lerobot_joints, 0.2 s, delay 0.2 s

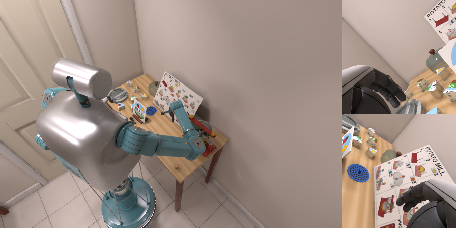R joints 48 43 -59 104 48 -58 18, 487 -147 214, 2 2 -100, 81 59 3, 88, tips 15 -5 124, 24 98 125, 6 98 125. L joints -32 15 7 126 -6 -29 25, 361 329 160, 48 7 -88, -87 -13 -48, 41, tips 15 -19 125, 24 -75 125, 7 -75 126. Torso joints 452. Base. Camera -264 -586 1211, 57 34 -75, 52 -86 0
{"right_j1.pos": 47.6, "right_j2.pos": 42.8, "right_j3.pos": -58.9, "right_j4.pos": 104.4, "right_j5.pos": 48.0, "right_j6.pos": -57.8, "right_j7.pos": 18.0, "right_grip.pos": 91, "right_thumb_x.pos": 14.6, "right_thumb_y.pos": -4.6, "right_thumb_z.pos": 124.2, "right_index_x.pos": 24.2, "right_index_y.pos": 98.1, "right_index_z.pos": 125.4, "right_middle_x.pos": 6.2, "right_middle_y.pos": 97.9, "right_middle_z.pos": 125.0, "left_j1.pos": -31.5, "left_j2.pos": 15.1, "left_j3.pos": 7.3, "left_j4.pos": 125.9, "left_j5.pos": -5.9, "left_j6.pos": -29.1, "left_j7.pos": 24.7, "left_grip.pos": 43, "left_thumb_x.pos": 14.9, "left_thumb_y.pos": -18.7, "left_thumb_z.pos": 124.6, "left_index_x.pos": 23.5, "left_index_y.pos": -74.7, "left_index_z.pos": 125.2, "left_middle_x.pos": 6.5, "left_middle_y.pos": -74.8, "left_middle_z.pos": 125.5, "t1.pos": 452.2, "forward.pos": 0.0, "left.pos": 0.0, "turn_left.pos": 0.0}

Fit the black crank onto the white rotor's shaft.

{"right_j1.pos": 47.7, "right_j2.pos": 42.4, "right_j3.pos": -59.0, "right_j4.pos": 104.6, "right_j5.pos": 47.6, "right_j6.pos": -58.3, "right_j7.pos": 18.4, "right_grip.pos": 91, "right_thumb_x.pos": 14.7, "right_thumb_y.pos": -3.6, "right_thumb_z.pos": 124.2, "right_index_x.pos": 24.1, "right_index_y.pos": 97.7, "right_index_z.pos": 125.3, "right_middle_x.pos": 6.1, "right_middle_y.pos": 97.8, "right_middle_z.pos": 125.0, "left_j1.pos": -31.6, "left_j2.pos": 15.5, "left_j3.pos": 7.6, "left_j4.pos": 125.6, "left_j5.pos": -5.4, "left_j6.pos": -28.8, "left_j7.pos": 24.9, "left_grip.pos": 43, "left_thumb_x.pos": 14.8, "left_thumb_y.pos": -18.9, "left_thumb_z.pos": 124.6, "left_index_x.pos": 23.5, "left_index_y.pos": -74.3, "left_index_z.pos": 125.1, "left_middle_x.pos": 6.5, "left_middle_y.pos": -74.7, "left_middle_z.pos": 125.6, "t1.pos": 452.2, "forward.pos": -0.6, "left.pos": 32.8, "turn_left.pos": -0.2}
